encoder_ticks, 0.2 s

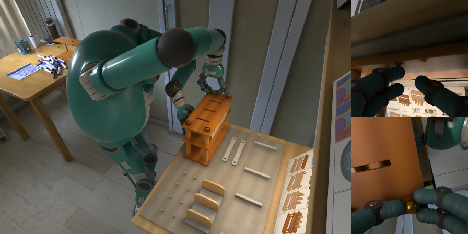R joints 124 51 -103 105 -62 70 106, 415 -75 189, 0 1 -100, -81 59 1, 11, tips 0 -14 129, 12 13 131, -12 14 130. L joints 74 20 -84 115 -164 62 160, 360 -185 42, 47 -64 -61, 80 60 0, 12, tips 0 15 145, 12 -14 146, -12 -14 147. Torso joints 483. Base. Camera 323 -867 753, -6 75 -66, 100 4 -5
3455,2623,875,3241,1337,2841,3250,11,0,-14,129,12,13,131,-12,14,130,2894,2281,1091,3352,183,2754,3869,12,0,15,145,12,-14,146,-12,-14,147,483,0,0,2048

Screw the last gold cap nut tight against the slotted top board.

3456,2619,876,3235,1336,2839,3253,17,0,-18,128,12,17,131,-12,18,130,2892,2279,1089,3348,183,2752,3869,16,0,15,145,12,-23,150,-12,-14,147,482,0,0,2048
